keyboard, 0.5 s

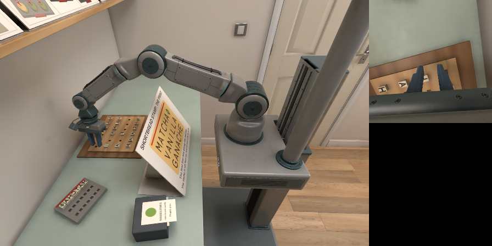R -436 639 637, -4 99 -15, -98 -1 22, 26. Base. Camera 710, -2 64 77, 100 3 0

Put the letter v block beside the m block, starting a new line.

> d18 f4 w128 i4 q5 l1
